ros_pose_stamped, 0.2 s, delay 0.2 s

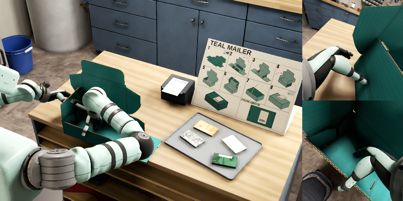R 457 -30 36, -44 16 -88, 89 14 -43, 81, tips 12 -17 99, 18 92 103, 3 92 102. L 543 109 67, 10 -86 -50, -93 -26 26, 80, tips 15 7 104, 18 -86 105, 3 -85 105. Base. Camera -512 -867 1178, 68 39 -62, 48 -88 -2
right_pose: {position: {x: 0.4570, y: -0.0297, z: 0.0362}, orientation: {x: -0.651, y: -0.719, z: 0.092, w: 0.226}}
right_gripper: {position: 0.0806}
right_thumb: {thumb_x: 0.0125, thumb_y: -0.0172, thumb_z: 0.0995}
right_index: {index_x: 0.0178, index_y: 0.0918, index_z: 0.1030}
right_middle: {middle_x: 0.0025, middle_y: 0.0916, middle_z: 0.1018}
left_pose: {position: {x: 0.5431, y: 0.1087, z: 0.0670}, orientation: {x: 0.729, y: -0.469, z: 0.319, w: 0.384}}
left_gripper: {position: 0.0805}
left_thumb: {thumb_x: 0.0151, thumb_y: 0.0074, thumb_z: 0.1042}
left_index: {index_x: 0.0180, index_y: -0.0860, index_z: 0.1053}
left_middle: {middle_x: 0.0031, middle_y: -0.0853, middle_z: 0.1050}
base: {forward: 0.0000, left: 0.0000, turn_left: 0.000}

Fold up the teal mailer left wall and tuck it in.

right_pose: {position: {x: 0.4575, y: -0.0297, z: 0.0346}, orientation: {x: -0.650, y: -0.718, z: 0.094, w: 0.231}}
right_thumb: {thumb_x: 0.0121, thumb_y: -0.0167, thumb_z: 0.0996}
right_index: {index_x: 0.0177, index_y: 0.0913, index_z: 0.1030}
right_middle: {middle_x: 0.0034, middle_y: 0.0956, middle_z: 0.1016}
left_pose: {position: {x: 0.5439, y: 0.1077, z: 0.0666}, orientation: {x: 0.730, y: -0.468, z: 0.321, w: 0.382}}
left_gripper: {position: 0.0720}
left_thumb: {thumb_x: 0.0160, thumb_y: -0.0016, thumb_z: 0.1061}
left_index: {index_x: 0.0179, index_y: -0.0860, index_z: 0.1055}
left_middle: {middle_x: 0.0032, middle_y: -0.0856, middle_z: 0.1050}
